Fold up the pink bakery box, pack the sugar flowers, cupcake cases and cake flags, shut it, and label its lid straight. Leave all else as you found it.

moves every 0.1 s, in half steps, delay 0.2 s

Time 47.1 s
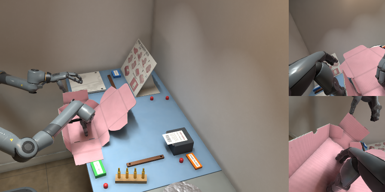C537 R424792560502600501473499596079t516498624i528594624m506593624r483596621e382738466 L404753602564577500427561469093t518506623i529398625m506396625r482396621e272742623

L517512469492486503500i500497499e531528483
L501544484496504499500t501501499e487516485
L487564499499516496500
L479568504500520494500
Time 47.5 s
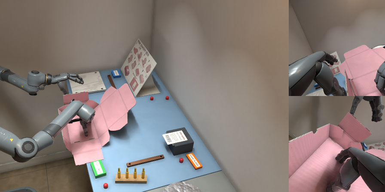C537 R424792560501600501473499596079t516498624i528595624m506593624r483596621e382738466 L406753597563578502429559460096t517507623i529396624m506393625r482393621e278740626

L469556497500520494500t501501500
L455542486500518492500
L446530481501514490500t500503500
L445526479501514490500t499504500
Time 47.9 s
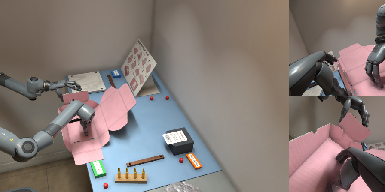C537 R424792560501600501473499596079t516498624i528594624m506593624r483596621e382738466 L400766597566575493427562470096t518508622i529394623m506393625r482393621e267743622

L455524480500504492500t499504500e434548359
L470522479500484494500e458542357
L486514477501472496500e480528384
L498508479501466496500e495518419
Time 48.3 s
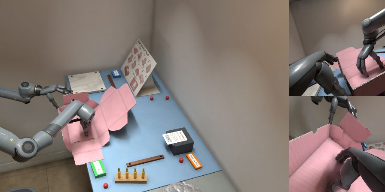C537 R424792560501600501473499596079t516498624i528594624m506593624r483596621e382738466 L388770592571569488431568475096t517512622i529394623m506393625r482393621e251751599

L503506480500464497500
L506504480499466499500
L514502486500468497500e521514450
L527504493500472497500e535518479
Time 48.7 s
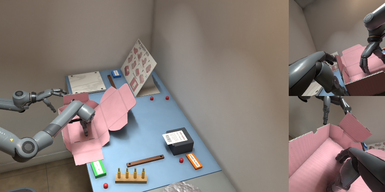C537 R424792560501600501473499596079t516498624i528595624m506593624r483596621e382738466 L386772588574567507441570460096t517513622i529394623m506393625r482393621e248756577

L542504503501482499500e548524511
L558504515501492499500e560526534
L559504511500504506500e552520524
L547502490496516516500e535510510
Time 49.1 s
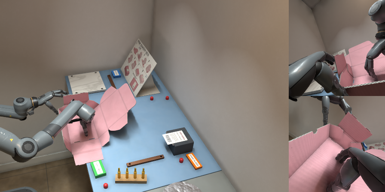C537 R424792560502600501473500596079t516499624i528595624m506593624r483596621e382738466 L391772587573565522453571449096t517513622i529394623m506393625r482393621e259761574

L535506479496522524500e528506520
L530514481500520528500e533506532
L525522491504512533500
L520526500506502537500t502498501
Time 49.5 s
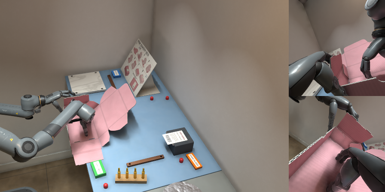C537 R424792560502600501473499596079t516498624i528595624m506593624r483596621e382738466 L399773586568572514441565452096t516514621i529394623m506393625r482393621e265763577

R501520493m500503501 L516524504506498531500t502497501
R501502493t501497500i500502501m500504501r500502500 Li500503501
R500474489497508503500t501503500i500496500m500497501r500496500
R500444480499524501500 Li500504502
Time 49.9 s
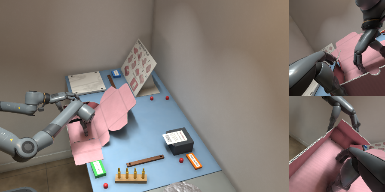C537 R424792559501600501473500596081t516498624i528595624m506595624r483596621e382738465 L402777584550586514425551458096t517515621i529392623m506393625r482393621e273764583

R498426473500534500500t500504500i500496500 Lt500497501i499506502
R498422470500536500500t500499500m500499500
R501424473500538500500t500511501i499493501m500496500 Li499506502
R503426475500538500500t500501500i500499500m500500499 Li499505502
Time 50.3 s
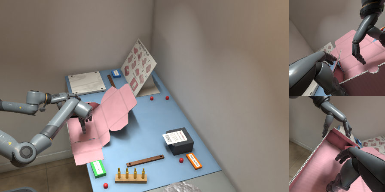C537 R424782555500600500488500599074t517501624i528591625m506592625r483592621e381738458 L402777584549586514424550458096t518513622i529391622m506393625r482393621e273764583

R507438470500536500500t500505500i500498500m500498500
R520458463500536500500t500496499i500504499m500502500 Lt500497501
R528472460500536503500
R532478459500536503500
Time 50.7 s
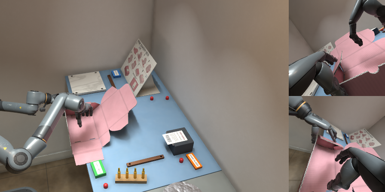C537 R425766549501600500517500599069t517505624i527589625m506590624r483592621e380737449 L403777585549586514424550458096t517513622i529394624m506393625r482393621e274764583

R532478459500534500500
R529476459499534499500
R529476459500536500500
R531476460500536500500
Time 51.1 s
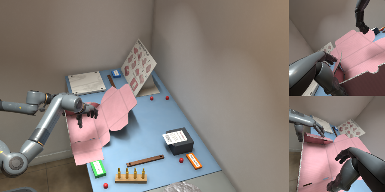C537 R432760539500600500546500589073t517502624i528592624m506591624r483592621e378736443 L402777584549586514424550458096t517513622i529394623m506393625r482393621e273764583

R539476469500532500500
R555478484500528500500
R574480505500524500500 Lt499498500
R585484528499516499500
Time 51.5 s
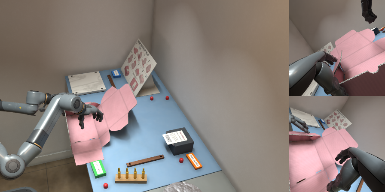C537 R440754531500600500567500574073t517502624i528592624m506591624r483592621e379735442 L402777584549586514424550458096t517512622i529394623m506393625r482393621e273764583

R591486539499510499500
R594486542500508500500
R592488543500508500500 Lt500497501
R592488543500508497500
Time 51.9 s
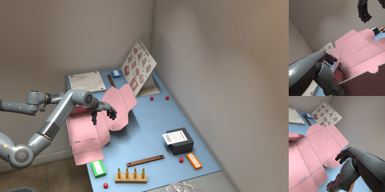C537 R456751536500600500575500566073t517502624i528592624m506591624r483592621e385730452 L402777584549586514424550458096t517512622i529394623m506393625r482393621e273764583

R571490534500506497500 Lt500496501
R533494515
Lt500495501
hold
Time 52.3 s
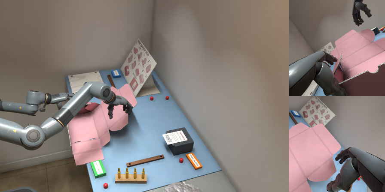C537 R475748544499600499579501562073t517502624i528592624m506591624r483592621e393720469 L403777585549586514424550458096t517512622i529394623m506393625r482393621e273764583

hold
R501502501 Lt500497500
hold
hold
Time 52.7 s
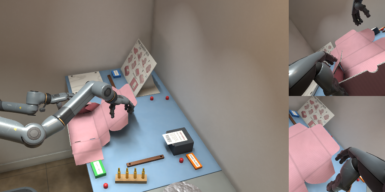C537 R476748544500600500579500562073t517502624i528592624m506591624r483592621e393720470 L402777585549586514424550458096t517510622i529394623m506393625r482393621e273764583

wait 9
Li499505502
hold
hold
hold
Li499506502
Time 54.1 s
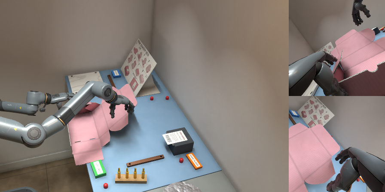C537 R476748544500600500579500562073t517502624i528592624m506591624r483592621e393720470 L402777585549586515425550458096t517510622i529393623m506393625r482393621e273764583

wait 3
Lt501498501
hold
hold
Lt500498500
hold
R508508500 Li499506502
R533532501500496500500
R547554504500492500500
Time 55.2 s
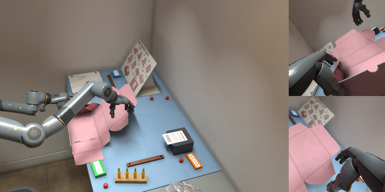C537 R476748544500600500579500562073t517502624i528592624m506591624r483592621e393720470 L402777585549586515425550458096t518510622i529394623m506393625r482393621e273764583

R533566504500494500500
R511568500
R500564497
R491544497
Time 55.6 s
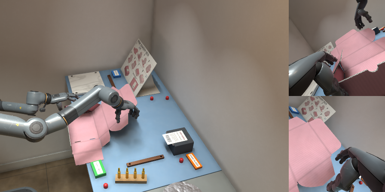C537 R483758545500600500576501565073t517502624i528592624m506591624r483592621e393718476 L402777585549586515425550458096t518510622i529394623m506393625r482393621e273764583

R470510496501508499500
R455482492501518499500
R448466490500526500500e488528449
R445464493499528501500i500499501
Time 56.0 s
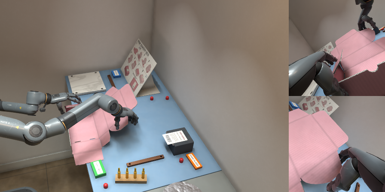C537 R480767544500600500578500563073t517502624i528592624m506591624r483592621e391724474 L402777585549586515425550458096t518510622i529394623m506393625r482393621e273764583

R448466493499520501500i500498501
R448468490499512501500 Li499506502
R446470486499506501500
R446474483
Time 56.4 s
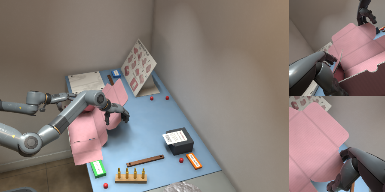C537 R468759542501600500588499548073t517502624i528592625m506591624r483592621e388729464 L402777585549586515425550458096t517509622i529394623m506393625r482393621e273764583

R445476482
R443480483
R442486482
R440490481
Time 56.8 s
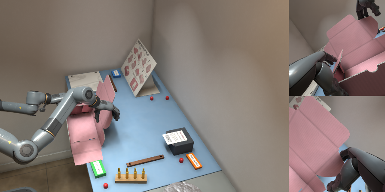C537 R456753539501600500589500545073t517502624i528591625m506591624r483592621e385733457 L402777585549586515425550458096t517509622i529394624m506393625r482393621e273764583

R440494481i500499499
R448496485
R472498492
R493500499
